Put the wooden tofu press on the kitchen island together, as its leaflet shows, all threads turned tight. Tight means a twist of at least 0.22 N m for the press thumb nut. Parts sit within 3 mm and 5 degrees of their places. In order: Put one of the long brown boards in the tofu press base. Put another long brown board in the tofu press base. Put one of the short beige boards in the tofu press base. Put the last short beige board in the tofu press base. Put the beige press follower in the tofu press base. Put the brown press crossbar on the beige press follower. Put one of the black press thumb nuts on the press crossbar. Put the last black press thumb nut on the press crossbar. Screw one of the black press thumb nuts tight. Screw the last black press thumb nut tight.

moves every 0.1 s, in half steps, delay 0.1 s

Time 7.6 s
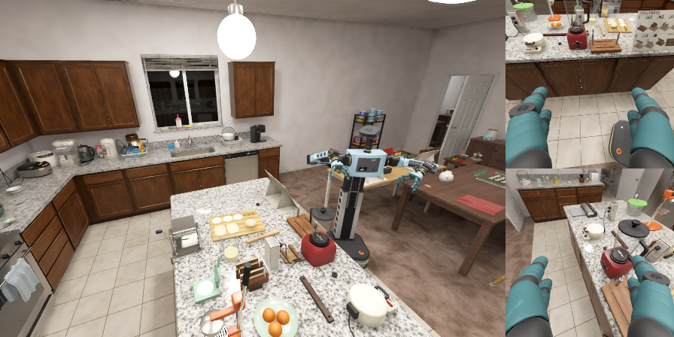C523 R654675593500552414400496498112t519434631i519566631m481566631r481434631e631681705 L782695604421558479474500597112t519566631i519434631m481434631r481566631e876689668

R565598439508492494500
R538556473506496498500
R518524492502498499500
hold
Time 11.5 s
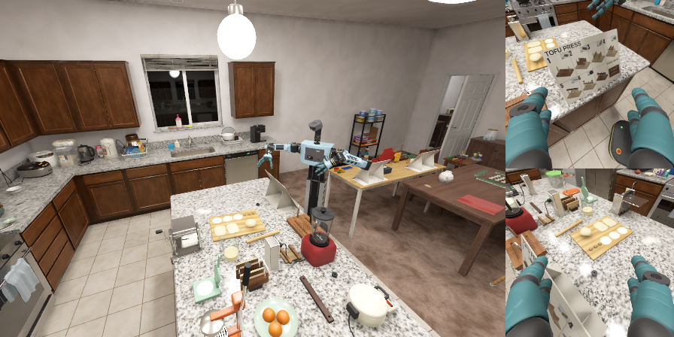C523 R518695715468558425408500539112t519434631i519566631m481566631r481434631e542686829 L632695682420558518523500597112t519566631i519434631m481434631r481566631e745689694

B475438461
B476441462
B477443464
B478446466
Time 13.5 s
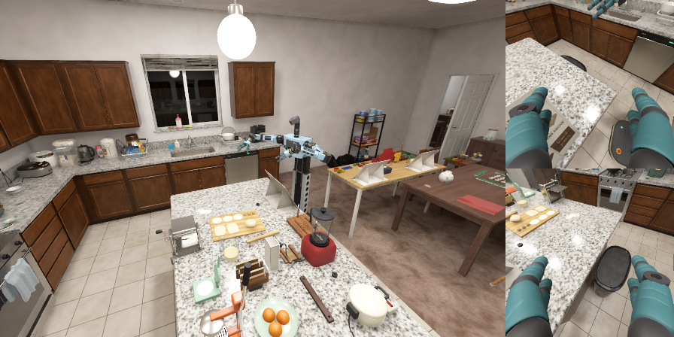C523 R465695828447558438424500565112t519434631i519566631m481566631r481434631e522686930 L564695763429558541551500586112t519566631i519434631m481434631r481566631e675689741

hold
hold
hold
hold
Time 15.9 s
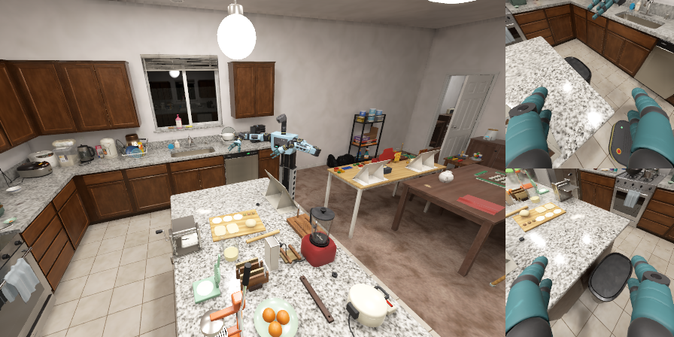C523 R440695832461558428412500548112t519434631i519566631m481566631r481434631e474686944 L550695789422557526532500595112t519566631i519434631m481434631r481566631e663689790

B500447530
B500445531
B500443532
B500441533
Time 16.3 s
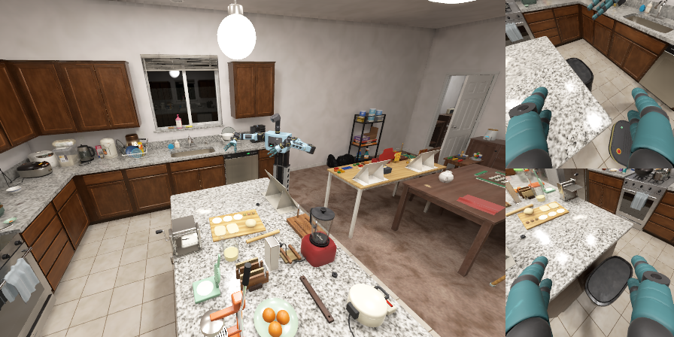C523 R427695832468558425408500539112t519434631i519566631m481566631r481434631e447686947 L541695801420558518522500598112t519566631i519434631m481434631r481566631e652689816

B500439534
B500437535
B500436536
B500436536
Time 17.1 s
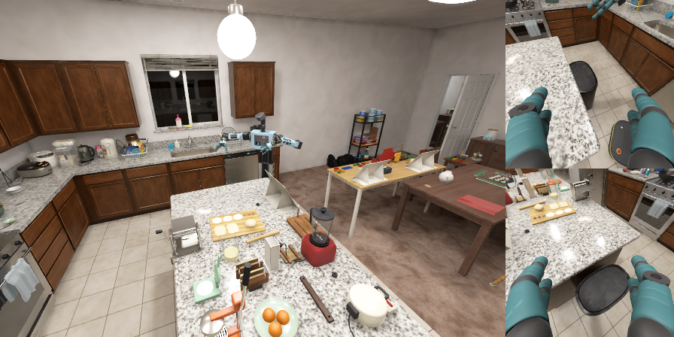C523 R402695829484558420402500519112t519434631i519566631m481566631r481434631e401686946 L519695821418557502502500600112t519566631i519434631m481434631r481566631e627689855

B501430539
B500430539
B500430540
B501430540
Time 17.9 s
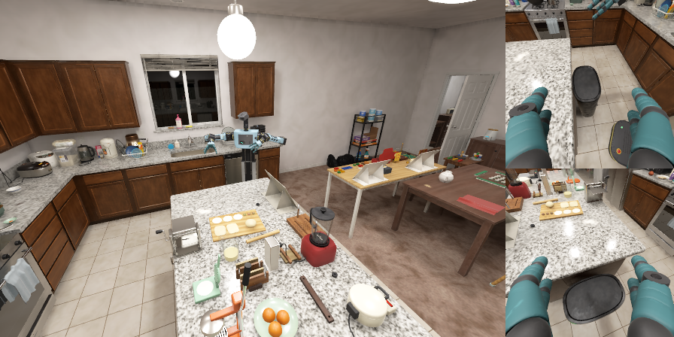C523 R372695817505558418400500494112t519434631i519566631m481566631r481434631e339686929 L488695839420558481477500597112t519566631i519434631m481434631r481566631e581689901

B501429540
B500429539
B500430539
B500430539
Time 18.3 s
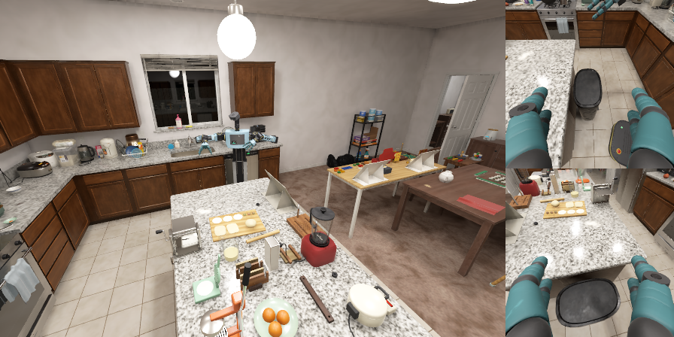C523 R361695810513558419401500484112t519434631i519566631m481566631r481434631e319686919 L474695844423558473467500594112t519566631i519434631m481434631r481566631e563689914

B500431539
B501432538
B501433537
B500434537
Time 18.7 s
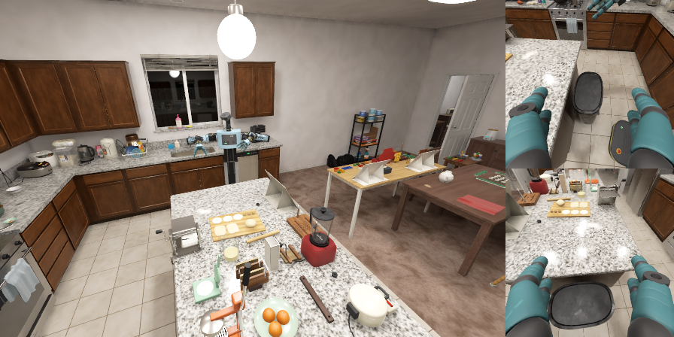C523 R347695800524558422404500471112t519434631i519566631m481566631r481434631e290686901 L455694848427558463455500589112t519566631i519434631m481434631r481566631e531689931

B500436536
B500437535
B500438535
B500439534
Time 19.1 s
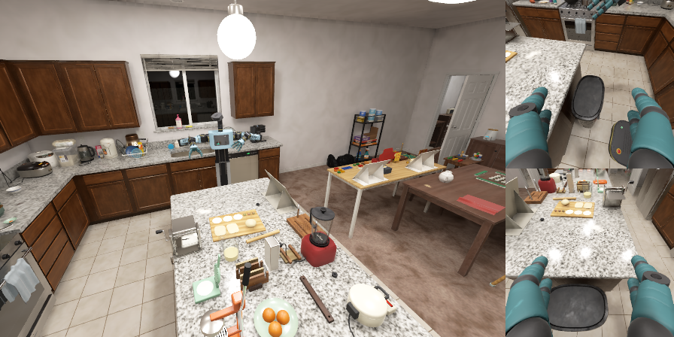C523 R338695790532558425408500461112t519434631i519566631m481566631r481434631e269686884 L440695850432558455445500584112t519566631i519434631m481434631r481566631e507689940

B500441533
B500442532
B500444531
B500446530
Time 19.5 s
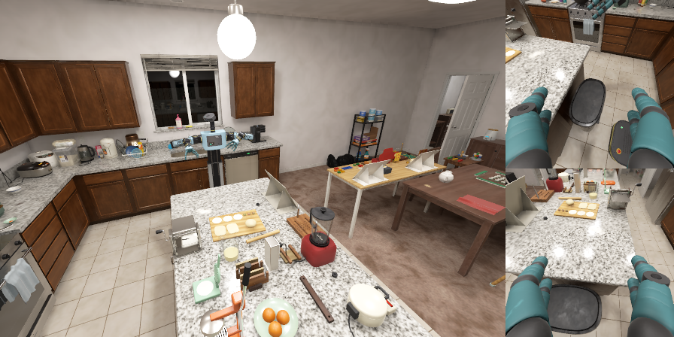C523 R331695782539558428412500453112t519434631i519566631m481566631r481434631e257686872 L427695850436558450438500579112t519566631i519434631m481434631r481566631e489689945

B500449529
B500450528
B500452527
B500455526
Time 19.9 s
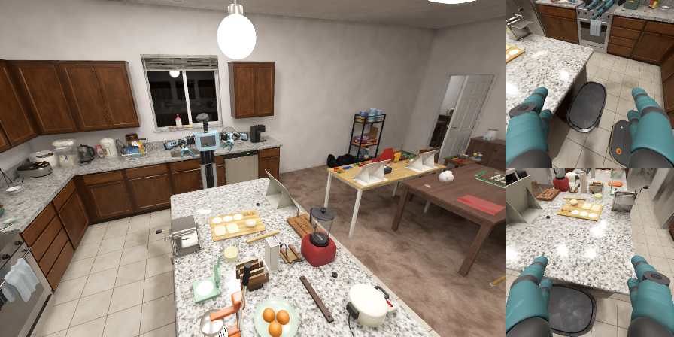C523 R324695771545558432417500444112t519434631i519566631m481566631r481434631e240686852 L413695849441558443431500572112t519566631i519434631m481434631r481566631e463689950

B500457524
B499459523
B499462522
B500464520
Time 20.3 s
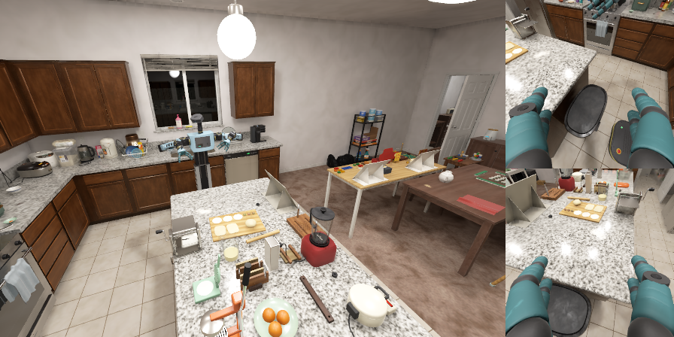C523 R320695764550558435421500439112t519434631i519566631m481566631r481434631e232686841 L404695847445558440426500568112t519566631i519434631m481434631r481566631e449689951

B500466518
B499469517
B499472516
B500475514
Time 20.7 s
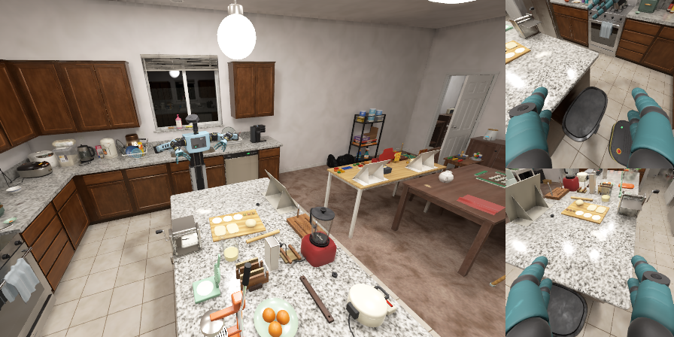C523 R317695757553558438424500435112t519434631i519566631m481566631r481434631e225686829 L396695845448558437423500563112t519566631i519434631m481434631r481566631e435689952

B500478513
B500480511
B499483510
B499486508
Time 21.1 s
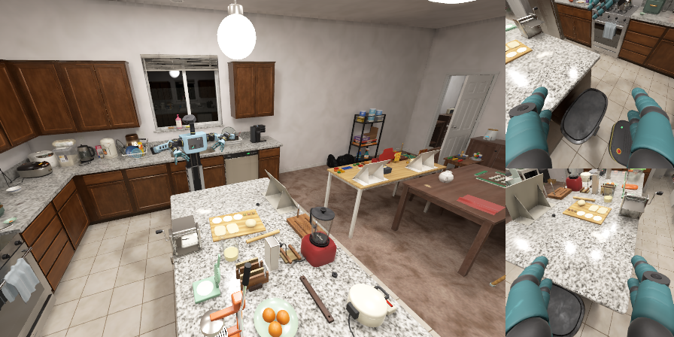C523 R315695753556558440427500432112t519434631i519566631m481566631r481434631e220686821 L390695844451558435420500560112t519566631i519434631m481434631r481566631e426689951

B500489506
B500491505
B500494503
hold
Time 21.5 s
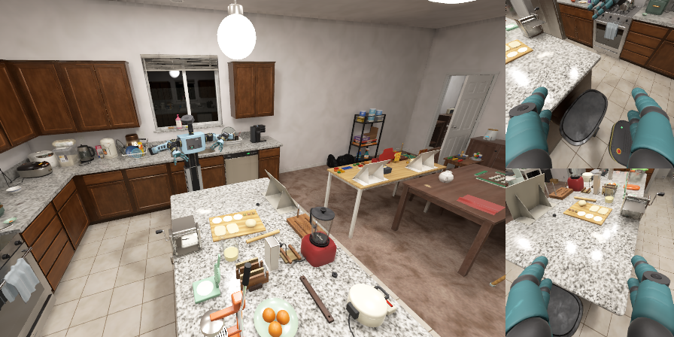C523 R314695751557558441428500430112t519434631i519566631m481566631r481434631e218686817 L387695843452558434419500559112t519566631i519434631m481434631r481566631e421689951

B500499501
B500497502
B500494504
B500491505
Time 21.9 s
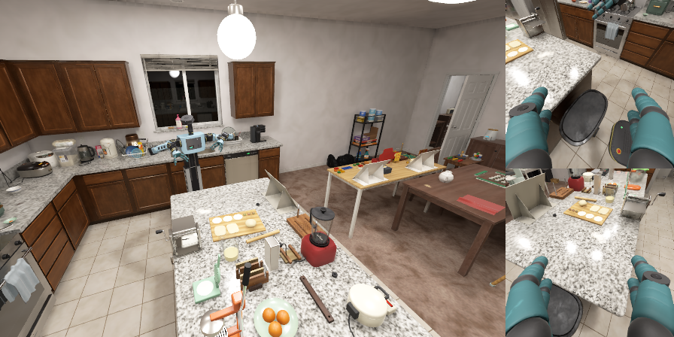C523 R314695750557558442429500430112t519434631i519566631m481566631r481434631e217686816 L387695843452558433419500558112t519566631i519434631m481434631r481566631e420689951

B499488507
B499485509
B500482510
B500479512
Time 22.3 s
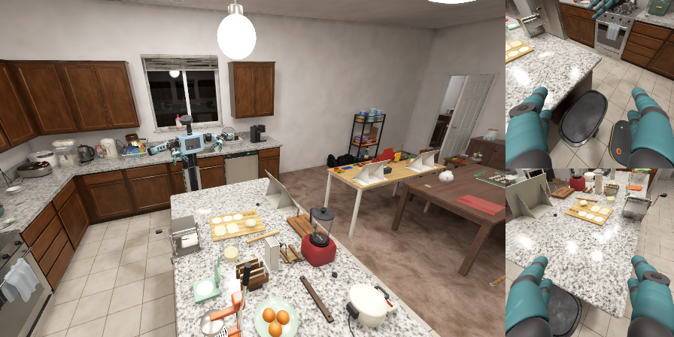C523 R314695748558558443430500428112t519434631i519566631m481566631r481434631e215686812 L385695842454558433417500557112t519566631i519434631m481434631r481566631e415689951

B500476514
B499473515
B499471517
B499469519
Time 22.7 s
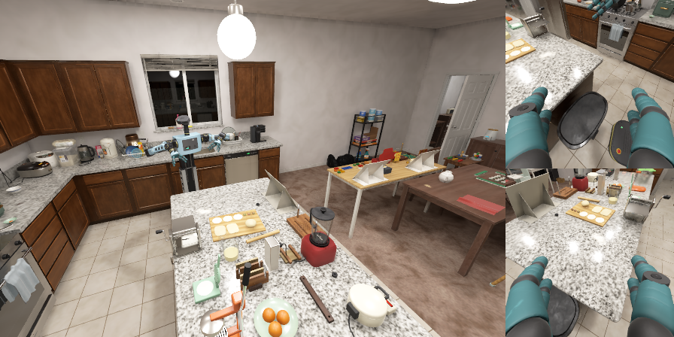C523 R312695743561558445433500426112t519434631i519566631m481566631r481434631e211686803 L380695840456557431415500553112t519566631i519434631m481434631r481566631e405689950

B500466520
B500463521
B500460523
B500458524
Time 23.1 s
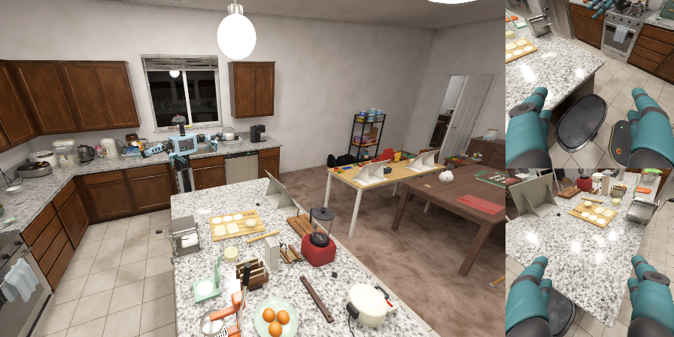C523 R311695736564558449438500421112t519434631i519566631m481566631r481434631e205686786 L371695837461557428412500547112t519566631i519434631m481434631r481566631e387689948

B499456525
B499453527
B500451528
B500449529
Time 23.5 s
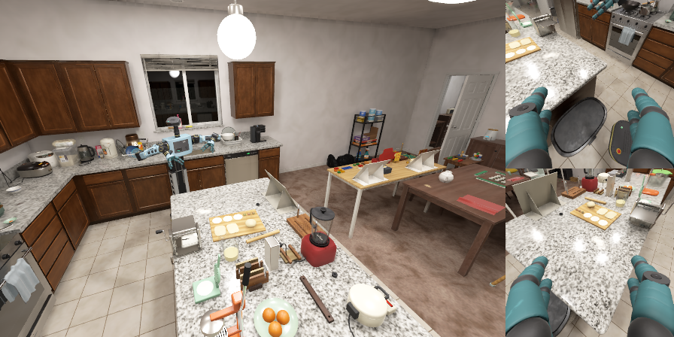C523 R309695728568558454444500417112t519434631i519566631m481566631r481434631e201686773 L363695833466558425409500541112t519566631i519434631m481434631r481566631e373689945

B500447531
B500445532
B500444533
B500442534
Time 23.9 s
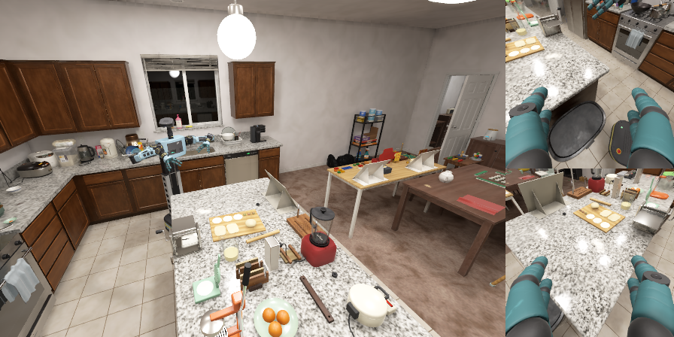C523 R308695716571558460452500412112t519434631i519566631m481566631r481434631e197686752 L352695826473558423405500533112t519566631i519434631m481434631r481566631e352689939

B500440535
B500438535
B500437536
B500436537
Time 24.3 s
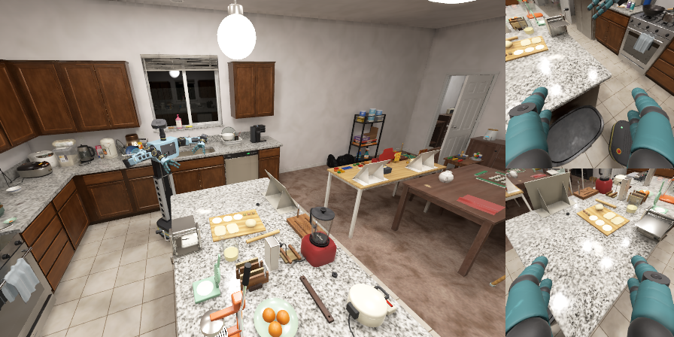C523 R309695702576558469462500407112t519434631i519566631m481566631r481434631e194686721 L339695816483557420402500521112t519566631i519434631m481434631r481566631e323689927

B500434538
B500433539
B500432540
B501432540
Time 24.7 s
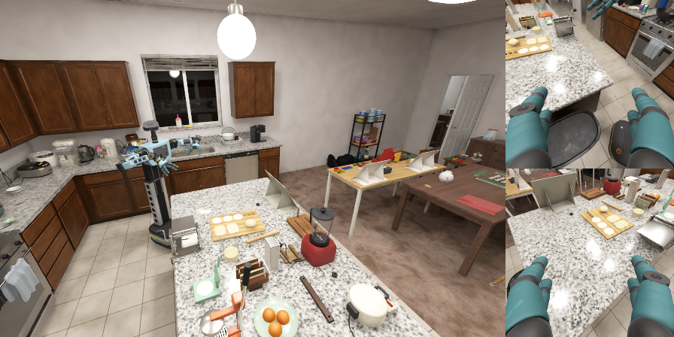C523 R311695689579558478473500404112t519434631i519566631m481566631r481434631e194686694 L328695805492558419400500510112t519566631i519434631m481434631r481566631e299689914

B501431540
B500430540
B500429541
B501429541
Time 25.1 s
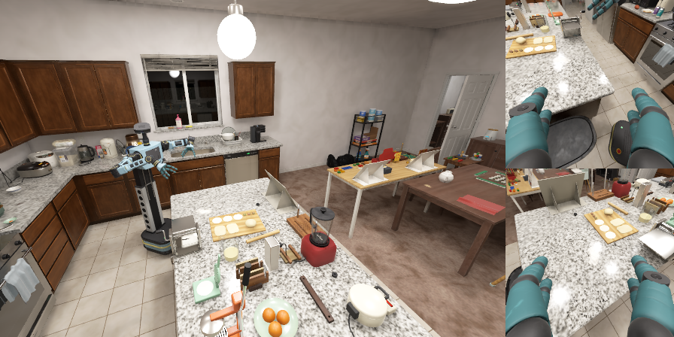C523 R314695676581558487484500401112t519434631i519566631m481566631r481434631e197686672 L319695794501558418400500499112t519566631i519434631m481434631r481566631e281689901

B501429541
B500429541
B500429541
B500429541
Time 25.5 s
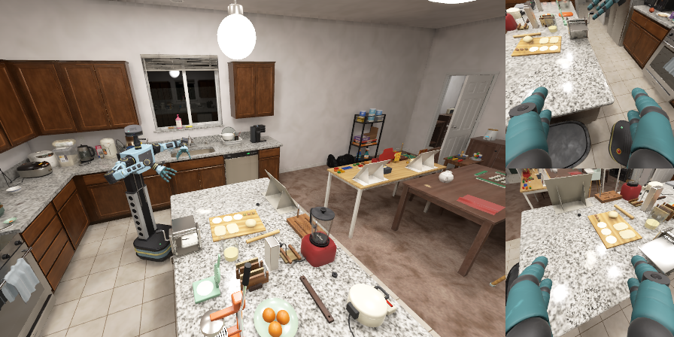C523 R319695662582558497496500400112t519434631i519566631m481566631r481434631e204686644 L309695780511558419401500487112t519566631i519434631m481434631r481566631e259689881

B501429541
B501430541
B500430541
B500431540
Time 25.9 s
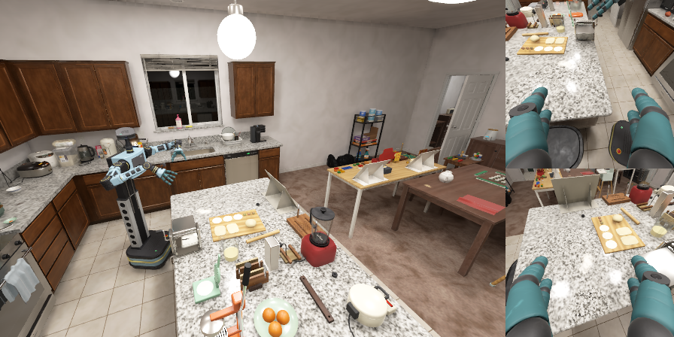C523 R326695649581558507508500400112t519434631i519566631m481566631r481434631e215686617 L302695765521558421403500474112t519566631i519434631m481434631r481566631e239689859

B500431539
B500432539
B500433539
B501435538
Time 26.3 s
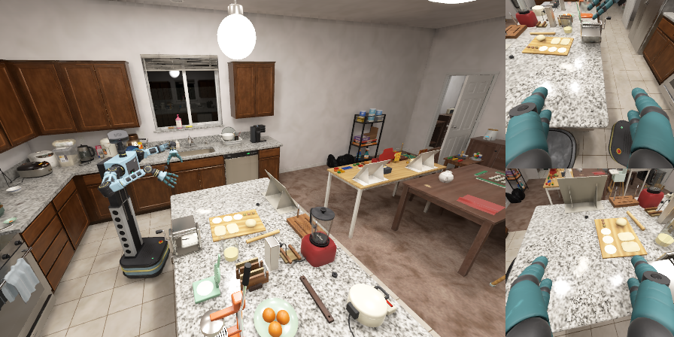C523 R336695636580558518522500402112t519434631i519566631m481566631r481434631e231686586 L296695747531558424408500462112t519566631i519434631m481434631r481566631e219689829

B501436537
B500437537
B500438536
B500439535
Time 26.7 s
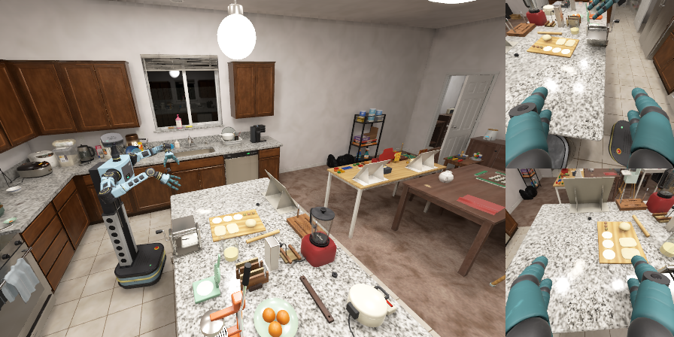C523 R344695628578558526531500405112t519434631i519566631m481566631r481434631e243686570 L294695734539558428412500453112t519566631i519434631m481434631r481566631e211689812

B500441534
B500443533
B500445532
B500447531
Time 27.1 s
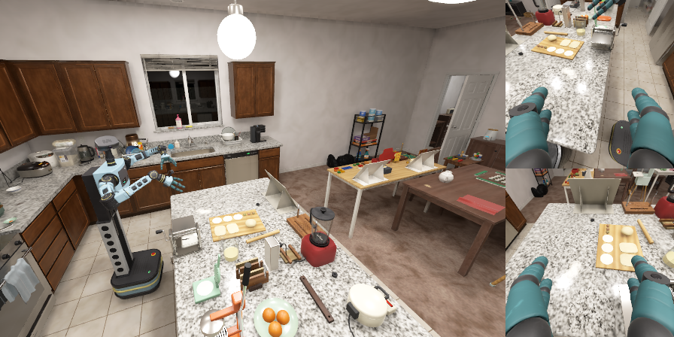C523 R353695619575558534541500409112t519434631i519566631m481566631r481434631e258686552 L292695720546558432417500444112t519566631i519434631m481434631r481566631e202689789

B500449529
B500451528
B499453527
B499456526
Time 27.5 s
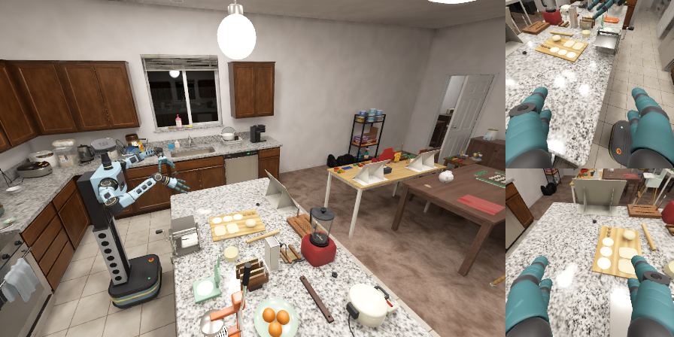C523 R362695613571558540549500413112t519434631i519566631m481566631r481434631e274686537 L292695708552558437423500437112t519566631i519434631m481434631r481566631e196689768

B500458524
B500460523
B499463522
B499466520
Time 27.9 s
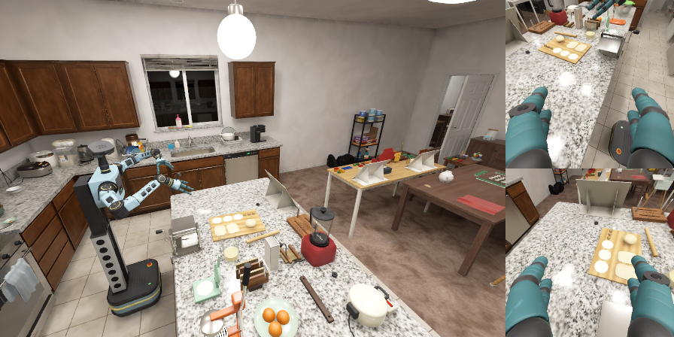C523 R370695608568558545555500417112t519434631i519566631m481566631r481434631e287686526 L293695698556558441428500431112t519566631i519434631m481434631r481566631e192689751

B500468519
B500470517
B499473515
B499476514
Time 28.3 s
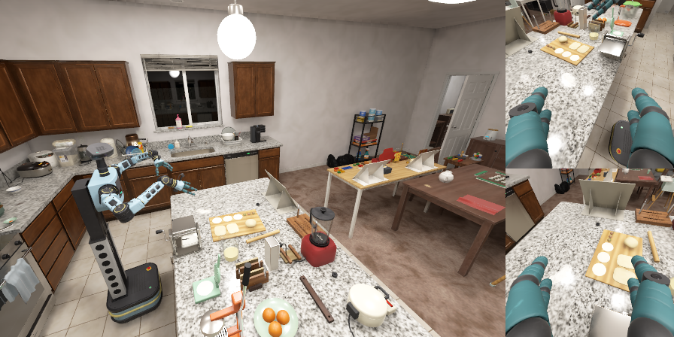C523 R376695606565558549560500420112t519434631i519566631m481566631r481434631e298686519 L294695690560558444432500427112t519566631i519434631m481434631r481566631e190689737

B500479513
B500482511
B500485509
B500487507
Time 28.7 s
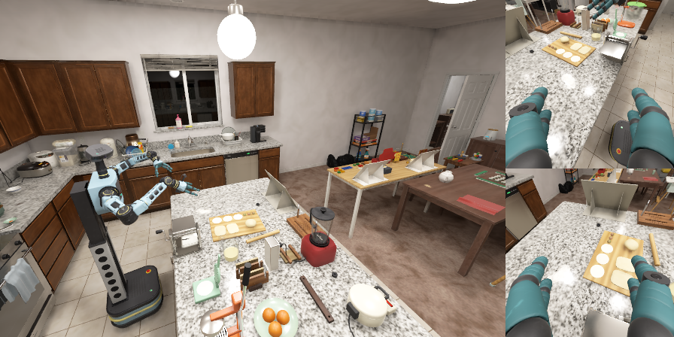C523 R380695604563558552563500422112t519434631i519566631m481566631r481434631e306686514 L295695685562558447434500424112t519566631i519434631m481434631r481566631e190689728

B500490505
B499494504
B500497502
B500498501
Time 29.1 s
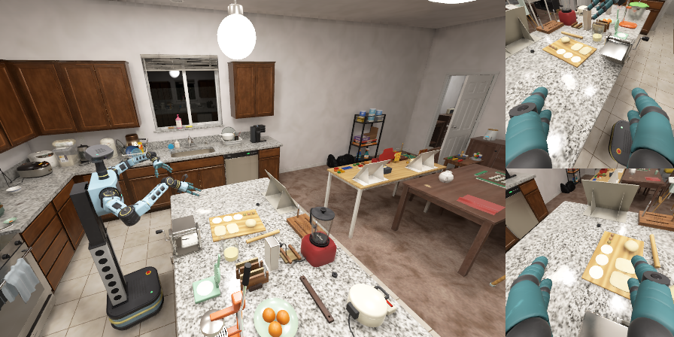C523 R382695603562558553564500424112t519434631i519566631m481566631r481434631e309686512 L295695683563558448436500423112t519566631i519434631m481434631r481566631e189689724

B498495503
B495489506
B492483509
B489477513
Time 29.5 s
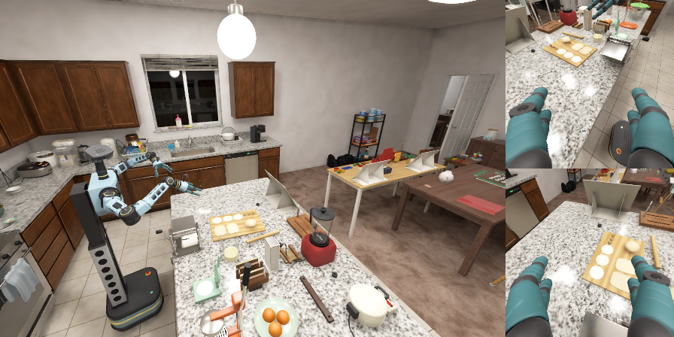C523 R382695603562558553565500424112t519434631i519566631m481566631r481434631e311686508 L294695682563557448437500423112t519566631i519434631m481434631r481566631e188689719

B487471516
B485465519
B483460522
B481456525
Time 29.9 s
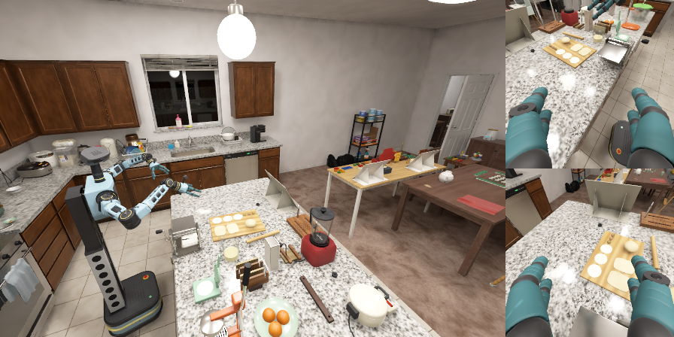C523 R383694597560558556569500427112t519434631i519566631m481566631r481434631e316686501 L292695672566557451440500420112t519566631i519434631m481434631r481566631e184689707

B479452527
B478447529
B476443532
B475440534
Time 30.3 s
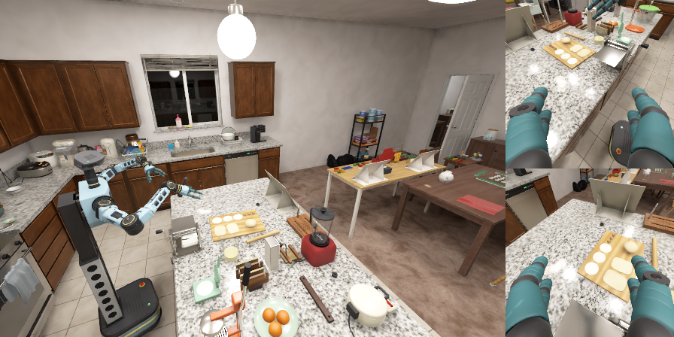C523 R386694588554558561575500434112t519434631i519566631m481566631r481434631e329686484 L288695654570557457448500415112t519566631i519434631m481434631r481566631e177689674

B474437535
B473435536
B472434537
B472433537
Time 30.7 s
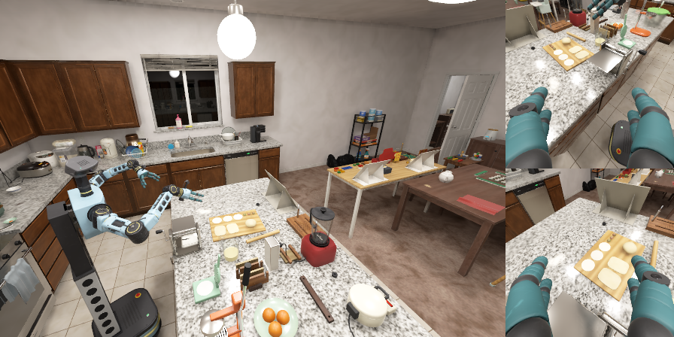C523 R390695578548558566581500441112t519434631i519566631m481566631r481434631e341686472 L286695635573558464456500410112t519566631i519434631m481434631r481566631e174689649

B472432537
B472432537
B472433537
B473435537
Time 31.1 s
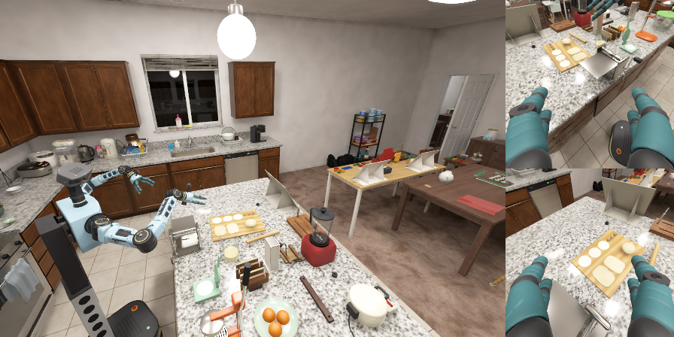C523 R395695567540558571587500451112t519434631i519566631m481566631r481434631e359686457 L286695612577558473466500406112t519566631i519434631m481434631r481566631e173689614

B474436536
B475439534
B475442532
B477445530
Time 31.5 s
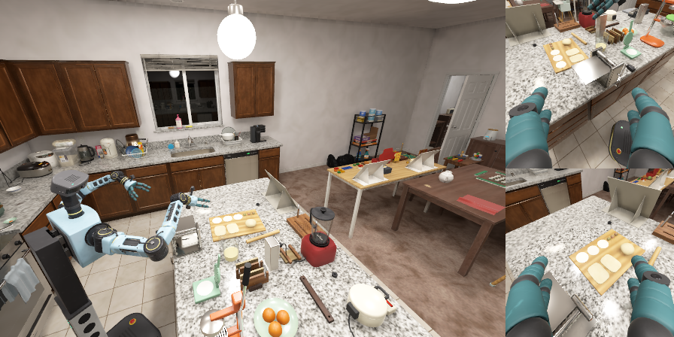C523 R402695558532558575592500460112t519434631i519566631m481566631r481434631e378686444 L289695591580558481477500403112t519566631i519434631m481434631r481566631e176689580

B478449528
B480454526
B482458523
B485463521
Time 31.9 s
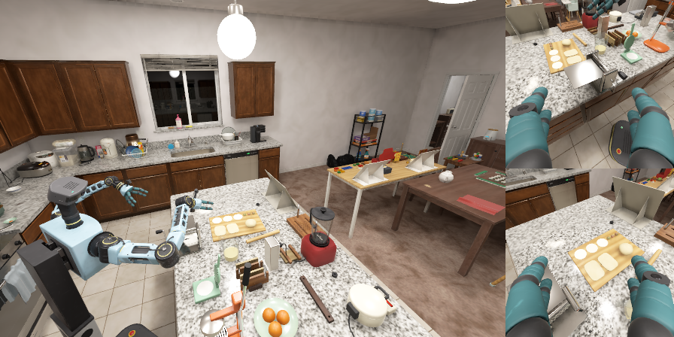C523 R409695550526558578595500468112t519434631i519566631m481566631r481434631e394686435 L293694573581558488485500401112t519566631i519434631m481434631r481566631e181689553

B487469518
B489475514
B491480511
B494486508
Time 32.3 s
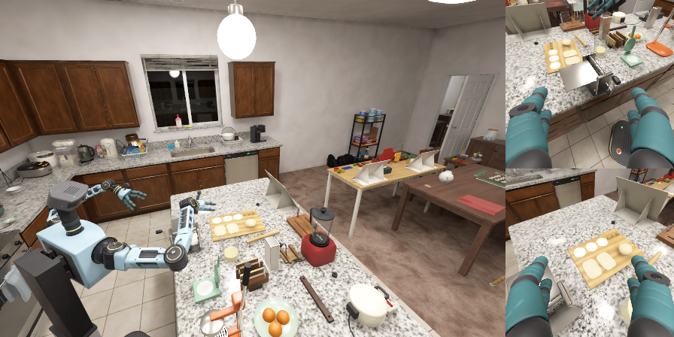C523 R413695546521558579597500474112t519434631i519566631m481566631r481434631e406686430 L296695562581558493491500400112t519566631i519434631m481434631r481566631e186689534

B496493504
hold
hold
hold
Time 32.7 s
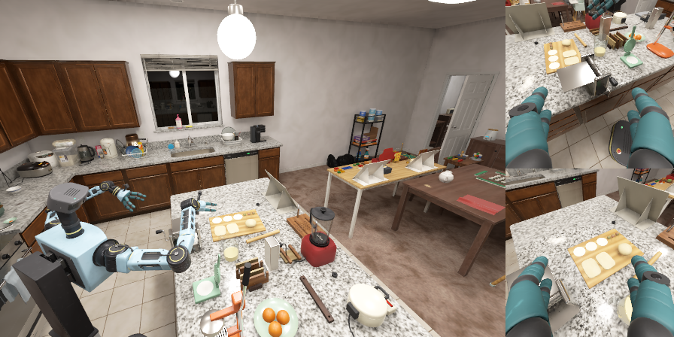C523 R414695545520558579597500475112t519434631i519566631m481566631r481434631e407686429 L297695560581558494492500400112t519566631i519434631m481434631r481566631e187689532

hold
hold
hold
hold
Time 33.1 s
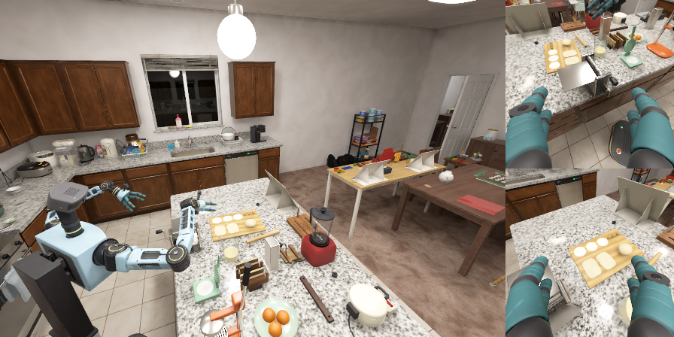C523 R413695545520558579597500475112t519434631i519566631m481566631r481434631e407686429 L296695560582558494492500400112t519566631i519434631m481434631r481566631e187689532

hold
hold
B501497499
B505487497
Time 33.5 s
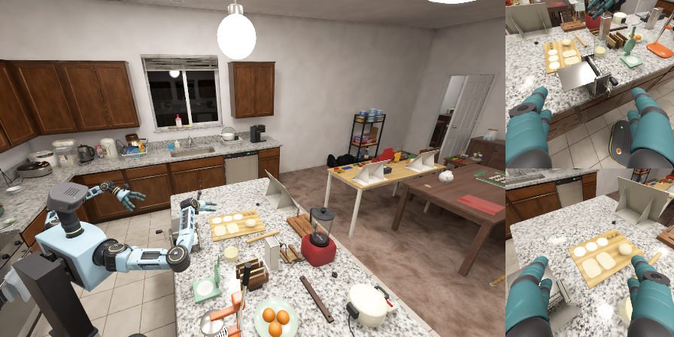C523 R413695545520558579597500475112t519434631i519566631m481566631r481434631e407686429 L296695560581558494492500400112t519566631i519434631m481434631r481566631e187689532

B509475495
B511469494
B509474495
B505487497
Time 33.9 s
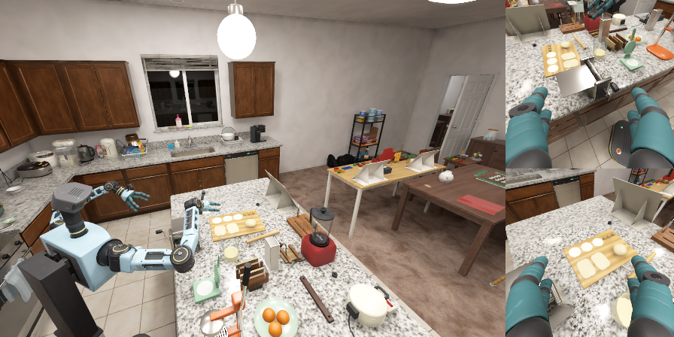C523 R426695543522558579596500474112t519434631i519566631m481566631r481434631e419686426 L309695559581558492491500400112t519566631i519434631m481434631r481566631e201689533

hold
hold
hold
hold
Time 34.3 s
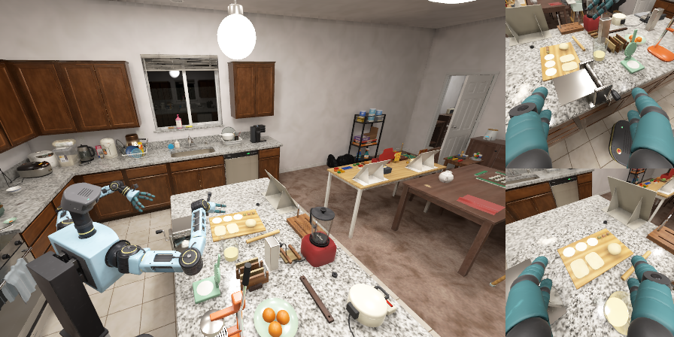C523 R428694542522558579596500473112t519434631i519566631m481566631r481434631e420686425 L311695559581558492490500400112t519566631i519434631m481434631r481566631e200689532

hold
hold
hold
hold
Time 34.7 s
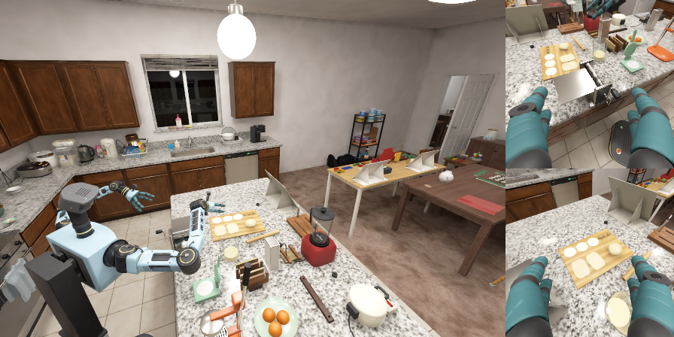C523 R429695542522558579596500473112t519434631i519566631m481566631r481434631e420686425 L312695559581558492490500400112t519566631i519434631m481434631r481566631e201689533

hold
hold
hold
hold
